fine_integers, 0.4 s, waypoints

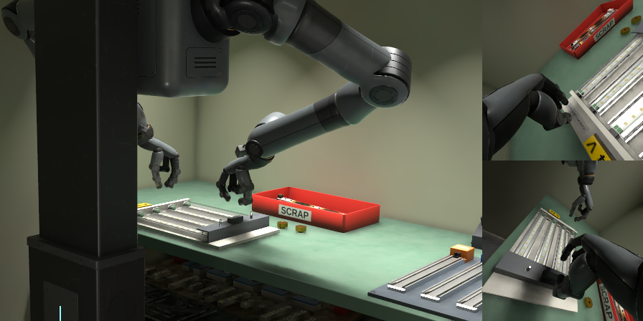R 379 64 949, 1 6 -100, 23 97 6, 16, tips 18 24 108, 26 69 110, 6 44 76, -13 40 66. L 425 364 947, 0 -1 -100, -98 18 0, 16, tips 17 -30 124, 25 -63 125, 6 -63 124, -13 -40 67. Base. Camera -889 -1035 1331, 75 64 -16, 65 -76 2
37881,6450,94859,3599,31144,1012,1649,1753,2361,10824,2597,6926,11035,560,4394,7557,-1311,4018,6633,42488,36376,94690,20091,-24056,43,1598,1675,-3030,12364,2494,-6281,12455,560,-6274,12428,-1310,-4025,6674,0,0,0

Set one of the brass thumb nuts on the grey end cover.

37883,6457,94850,3599,31145,1013,9600,1728,-1092,12202,2906,10580,12324,560,10453,12468,-1315,4018,6645,42492,36378,94686,20092,-24056,41,1605,1639,-3025,12304,2480,-6304,12460,560,-6294,12437,-1319,-4024,6686,3,0,0
